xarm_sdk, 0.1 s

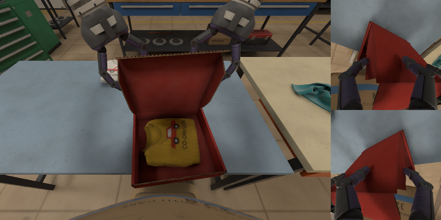R 415 -115 272, -17 33 -93, -39 -89 -24, 80, tips 0 -47 146, 0 49 146. L 389 85 272, -7 -35 -93, 61 -76 24, 79, tips 0 47 147, 0 -49 146. Base. Head 0 52. Camera 104 0 484, 61 0 -79, 0 -100 0
right.set_servo_cartesian([414.5, -114.5, 272.4, -165.5, 16.5, -19.7])
right.set_gripper_position(538)
right.move_thumb(0.0, -47.0, 145.9)
right.move_index(0.0, 49.4, 146.4)
left.set_servo_cartesian([388.9, 85.4, 272.3, 165.7, 15.4, 34.9])
left.set_gripper_position(531)
left.move_thumb(0.0, 46.8, 146.5)
left.move_index(0.0, -48.6, 146.0)
base.move(0.0, 0.0, 0.0)
head.move(-0.1, 52.0)

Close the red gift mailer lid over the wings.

right.set_servo_cartesian([414.4, -114.3, 272.1, -165.4, 16.5, -19.8])
right.set_gripper_position(512)
right.move_thumb(0.0, -46.6, 145.9)
right.move_index(0.0, 46.3, 146.4)
left.set_servo_cartesian([389.3, 83.6, 272.2, 165.6, 15.4, 34.9])
left.set_gripper_position(430)
left.move_thumb(0.0, 47.0, 146.5)
left.move_index(0.0, -42.2, 147.0)
